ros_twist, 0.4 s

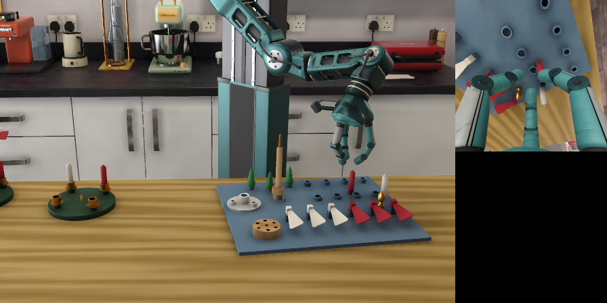R 99 512 116, 0 0 -100, -99 16 0, 25, tips 0 -21 153, 18 10 152, -18 11 153. Base. Camera 1216 1168 600, -68 -65 -35, -69 72 1

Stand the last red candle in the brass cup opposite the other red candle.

twist: {linear: {x: -0.046, y: 0.004, z: -0.044}, angular: {x: -0.01, y: -0.01, z: 0.02}}
gripper: {position: 0.024}
thumb: {thumb_x: 0.000, thumb_y: 0.000, thumb_z: 0.000}
index: {index_x: 0.000, index_y: 0.000, index_z: 0.000}
middle: {middle_x: 0.000, middle_y: 0.000, middle_z: 0.000}
cmd_vel: {linear: {x: 0.000, y: 0.000}, angular: {z: 0.000}}
